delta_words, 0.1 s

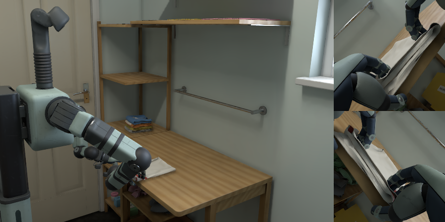R -136 725 1445, 22 88 42, 51 -47 71, 39, tips 13 15 105, 18 65 105, 3 68 106, -11 64 102. L -200 723 1539, 49 87 4, -84 49 -23, 36, tips 13 -16 104, 18 -64 105, 3 -65 105, -11 -63 102. Base. Camera 726, 0 25 97, 100 -1 0

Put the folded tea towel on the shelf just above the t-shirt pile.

R left 2 down 1 tipaway 2 ccw 1 tipright 2 close 4t500503500i500496500m500496500r500497500 L left 1 near 2 tipaway 2 tipright 2 close 3t500498500i500501500m500501500r500503500 B500500500
